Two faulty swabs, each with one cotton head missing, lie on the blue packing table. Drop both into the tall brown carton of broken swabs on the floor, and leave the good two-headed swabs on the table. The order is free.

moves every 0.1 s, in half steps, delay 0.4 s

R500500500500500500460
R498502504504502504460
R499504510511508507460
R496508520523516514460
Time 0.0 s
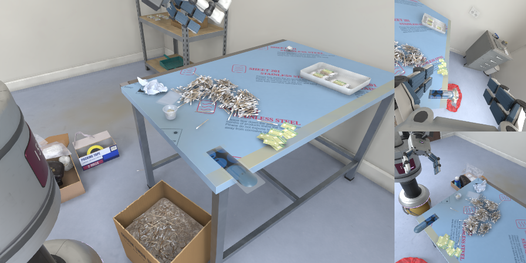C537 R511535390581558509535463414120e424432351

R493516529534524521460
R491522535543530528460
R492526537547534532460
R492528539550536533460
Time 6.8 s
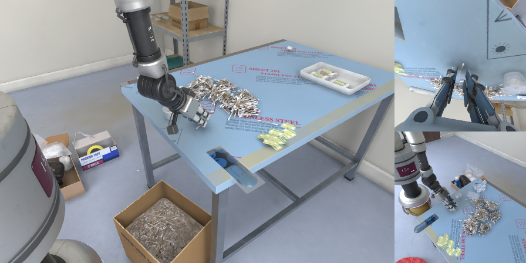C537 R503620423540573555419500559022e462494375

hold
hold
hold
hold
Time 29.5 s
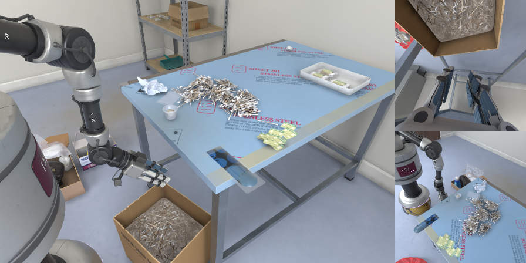C537 R464678412566571523467500594042e423552398

R485482493
hold
hold
hold
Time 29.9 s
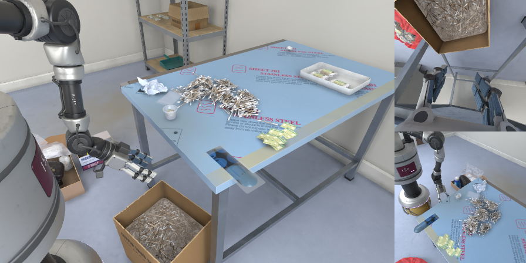C537 R454665408566571524467500594070e415539405

hold
hold
hold
hold
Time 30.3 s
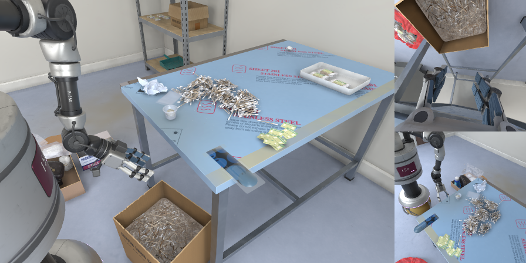C537 R453663408567571523467500594070e413537406

hold
hold
hold
hold
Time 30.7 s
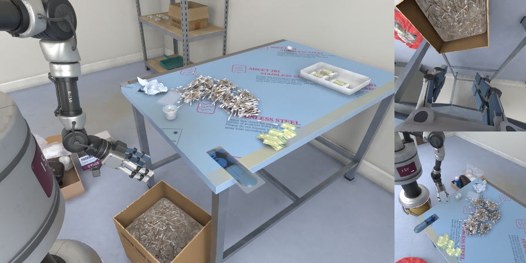C537 R453663408567571523467500594070e413537406

hold
hold
hold
hold
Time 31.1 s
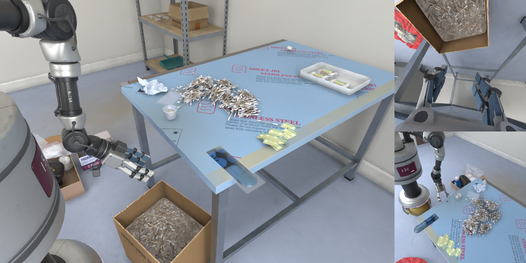C537 R453663408567571523467500594070e413537406

done
